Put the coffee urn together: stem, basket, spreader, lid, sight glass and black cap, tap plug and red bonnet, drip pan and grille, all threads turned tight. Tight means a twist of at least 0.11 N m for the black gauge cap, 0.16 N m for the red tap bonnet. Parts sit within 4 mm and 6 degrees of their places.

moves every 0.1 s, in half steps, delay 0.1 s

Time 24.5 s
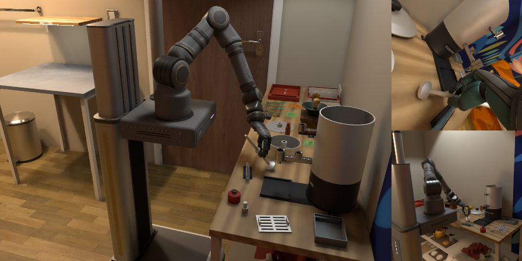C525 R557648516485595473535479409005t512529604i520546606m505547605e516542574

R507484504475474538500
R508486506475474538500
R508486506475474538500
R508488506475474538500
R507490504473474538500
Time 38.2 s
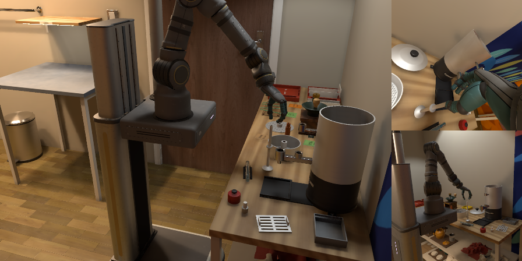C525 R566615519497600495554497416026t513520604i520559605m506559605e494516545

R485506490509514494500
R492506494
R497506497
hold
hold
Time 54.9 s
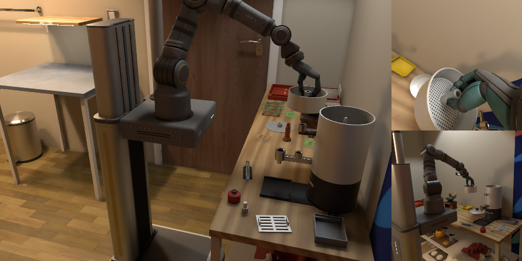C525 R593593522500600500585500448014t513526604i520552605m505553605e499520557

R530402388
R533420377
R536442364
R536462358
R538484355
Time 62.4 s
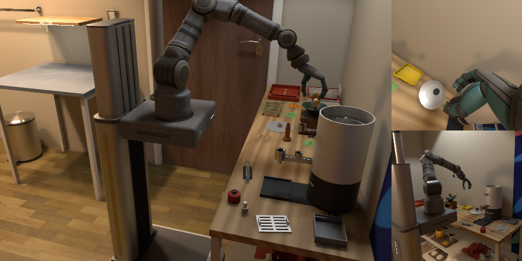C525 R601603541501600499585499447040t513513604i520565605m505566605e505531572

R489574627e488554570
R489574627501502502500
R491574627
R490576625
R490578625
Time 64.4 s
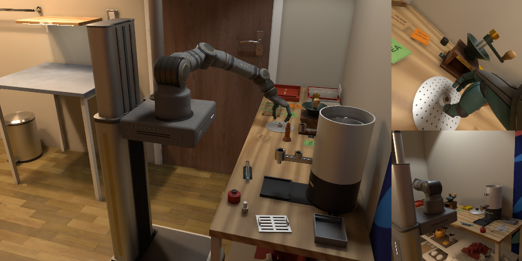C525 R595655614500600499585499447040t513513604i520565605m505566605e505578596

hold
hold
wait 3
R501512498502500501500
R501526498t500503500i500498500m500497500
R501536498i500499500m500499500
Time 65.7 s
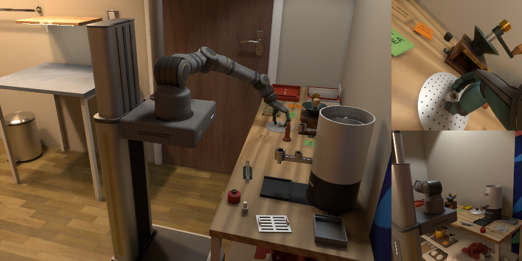C525 R595662614500600500585500447029t513519604i520561605m505561605e507582595

Rt500507499i499496500m500496499
Rt500504500i500496500m500495500
Rt500503500i500496500m500496500
Rt500502500i500496500m500496500
Rt500503500i500496500m500495500
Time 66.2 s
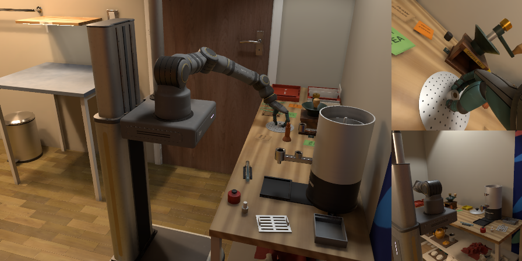C525 R595662614500600500585500447021t513523604i520556605m505557605e507582595

Ri500496500
Rt500498500i500496500m500501500
Rt500503499i500499500m500498499
Rt501510498i499497499m500495498
Rt501512497m500494498
R499496498i499496498
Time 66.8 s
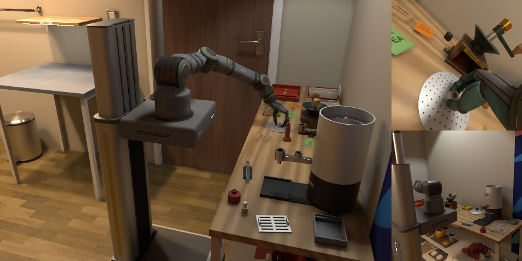C525 R595662614500600500585500447017t513524604i520553605m505554605e507582595

R501492498t500511497i500495498m500494498
R499478496
R498458492
R492428479e473446514
R485402460
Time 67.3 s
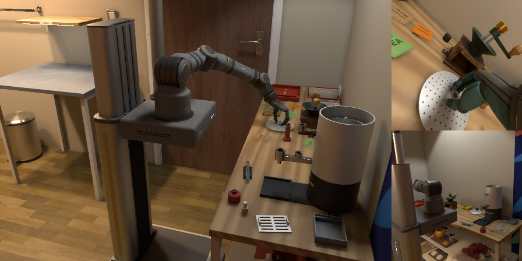C525 R595659613500600500585500447016t513525604i520552605m506554605e506581595

R481386439t501512497m499493498
R481382420t502514496i499495499m499492497
R486388402t502515495i498494498m499491496
R493394390
R499402382i499493498
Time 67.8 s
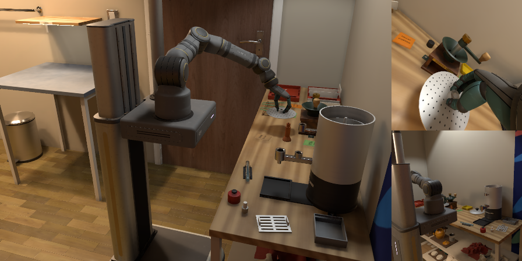C525 R593636599500600501585500447015t514525604i520552605m505554605e498559596

R502408377m500491497
R505412374
R509414371
R510416369
R512418368e508436446
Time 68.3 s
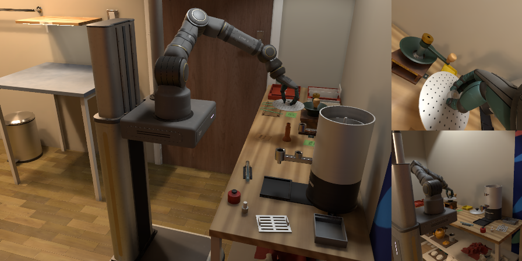C525 R593621578500600501585500447015t514525604i520552605m505554605e497545589

R512420368e510440444
R514420368e512444439
R514422368t500515495
R515422365
R515424365
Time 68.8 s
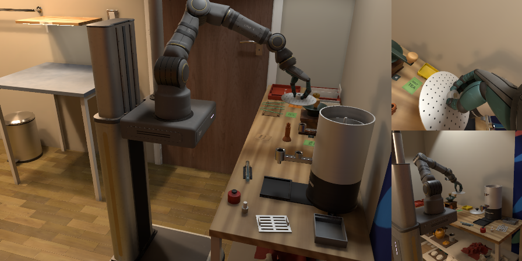C525 R596604551500600501585501447015t513525604i520552605m505554605e500530575

R515424363
R515426363
R515430363
R516434361
R517440357
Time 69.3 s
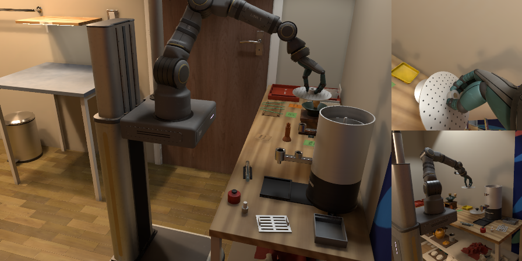C525 R599592528499600501585501447015t513525604i520552605m505554606e503525563

R517448355
R518456352
R518466350499500498500
R517476348
R517490348
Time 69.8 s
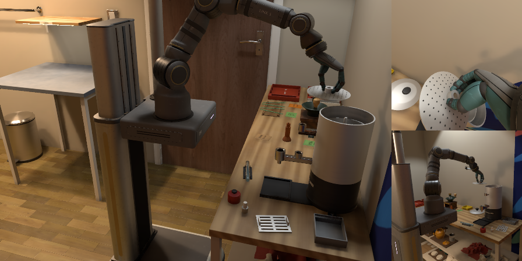C525 R603583498500600500585501447015t513525604i520552605m505554606e512524547

R516502353
R515512372e553538434
R512518397
R507522434
R503522464
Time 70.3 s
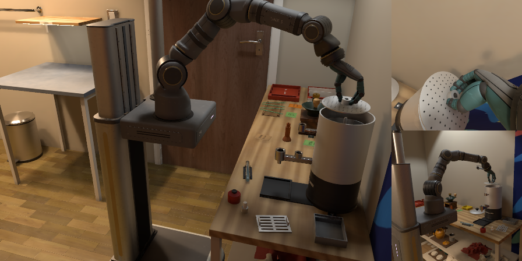C525 R606584476500600500585500447015t513525604i520552605m505554606e520529536

R500518485
R501512496
R499508498
hold
hold
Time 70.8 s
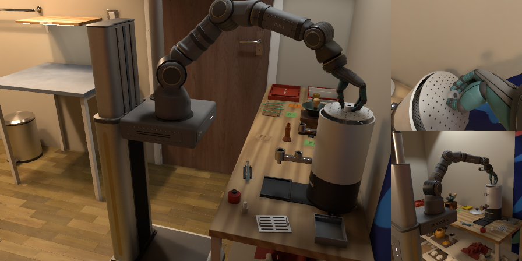C525 R606587473500600500585500447015t513525604i520552605m505554606e522531534

hold
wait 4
R500512500496500501500
R501526502494500502500
R501534504494500502500
R501534502
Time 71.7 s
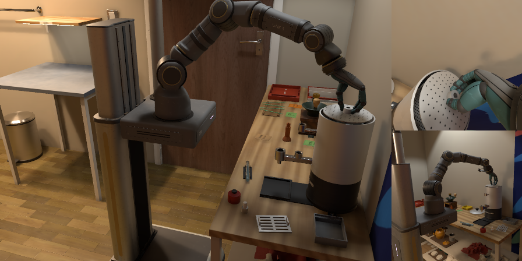C525 R606590473500600498585499447015t513525604i520552605m505554606e522531534

R499530502
R498526501498500501500t499514496i498493498m500490496
R500524500
R500524500
R499524498
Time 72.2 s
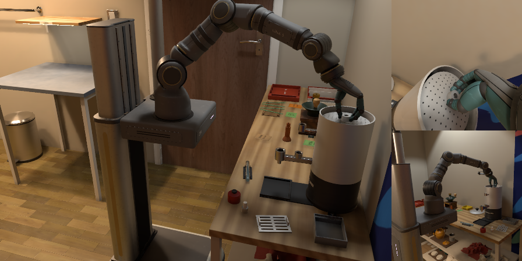C525 R606595474499600497585499447015t512525604i520551605m505554605e523532535

R499520498t502516495i499495498
R499514498
hold
hold
hold
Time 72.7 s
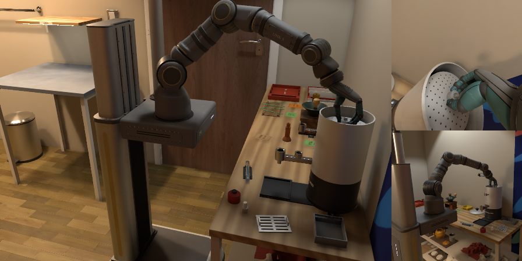C525 R606599474499600497585499447017t512524604i520552605m506554606e524533535

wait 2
Rt501512497i500496499m500493497
Rt500504499i500499500m500497499
Rt500499500i500501500m500501500
Rt500499500m500501500
Rt500498500i500502500m500502500
Rt500498500i500503500m500502500
Rt500495500i500506500m500506500
hold
Ri500504500m500503499
hold
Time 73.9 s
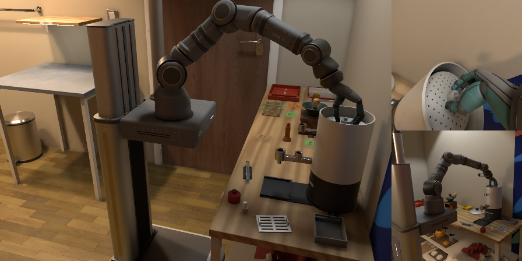C525 R606599474499600497585499447029t512519604i520559605m506561606e524533535

R499496498
R499482498
R501462502t501497500i500503500m500503500
R509440516t501492500i500509500m500509500
R520424536502498499500t500492500
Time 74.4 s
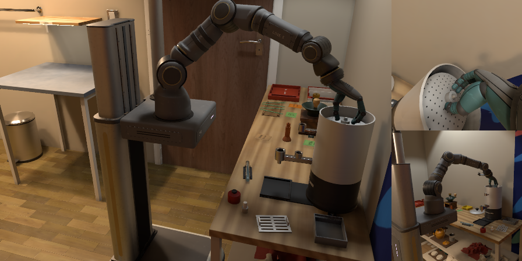C525 R606595474499600497585499447036t513515604i520563605m506564605e523532535

R537432569t500494500i500506500
R552452594
R559490612502498499500
R558524617e521528554
R548562607e521532554
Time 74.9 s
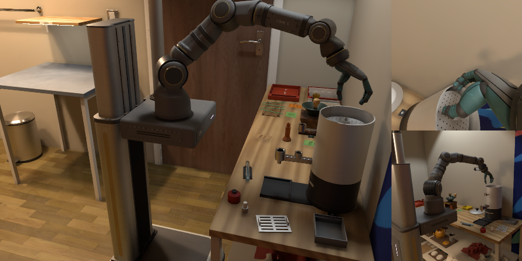C525 R615587491500600498585499448047t513509604i520569605m506570605e524533542

R538590595e522536552
R529612583502500499500e523538546
R522622573e526542541
R517630564
R514634558502500499500
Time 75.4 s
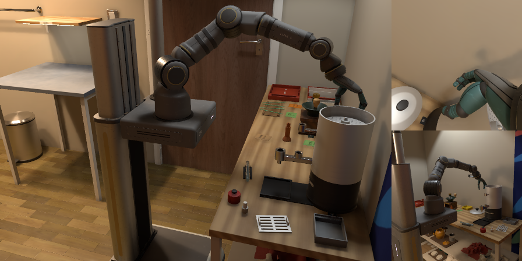C525 R621607507500600498585499448048t513509604i520569605m506570605e529541551

R510638553
R509638547502502499500
R507640542
R506636536
R505620528
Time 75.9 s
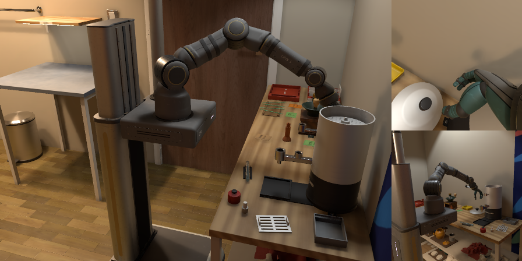C525 R623633516500600499585500447048t513509604i520569605m506570605e534553555

R503598520
R501570510
R499548504
R500530500
R499518498
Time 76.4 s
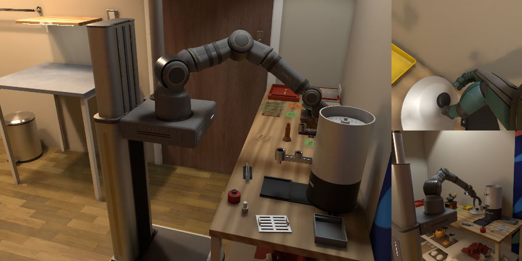C525 R624647519500600499585500447048t513509604i520569605m506570605e537560556

hold
R499504498
hold
hold
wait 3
R500514500502502499500
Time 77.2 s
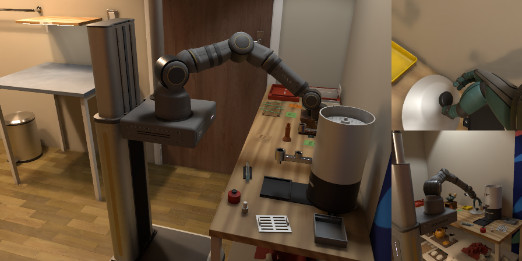C525 R624649519500600499585500447048t513509604i520569605m506570605e537562556

R498526501t500504500i500497500m500498500
R498536499i500499500m500499500
R498534499t500510499i500496500m500496500
R499526498t500501500i500499500m500500501
Rt500507499i500495500m500496500
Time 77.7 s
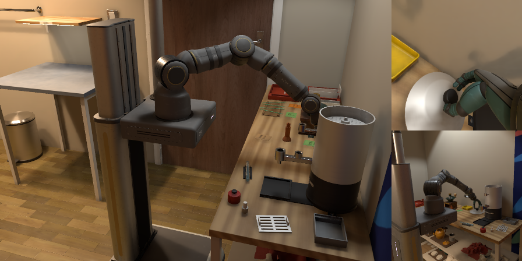C525 R623654519500600500584500446039t513516604i520567605m506567605e538565555

Rt500497500i500499500m500499500
Rt500501500i500498500m500497500
Rt500503500i500496500m500495500
Rt500504500
Ri500496500m500495500
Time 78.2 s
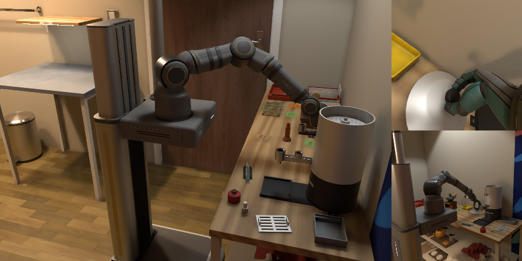C525 R624655519500600500584500446032t513517604i520562605m506563605e539566555

Rt500498500i500496500m500495500
Ri500496500m499500500
Ri500496500m500501500
Ri500501500m500499500
Rt500507499i500498499m500495498
Rt501512498i499495499m500493498
Rt501509499i499496499m500495499
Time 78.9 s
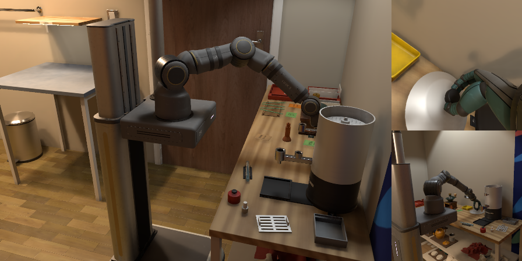C525 R624655519500600500584500446028t513518604i520558605m505558605e539566555

R499498498t501510498i499496499
R499494498t501512498i500495499m500494498
R498480499t501513498i500494499m500493498
R496460499t501514497i499493498m500492497
R490428503t501515496i499492498m499491497
R485400504t501516496
R479376506t501517496i499491498m500491497
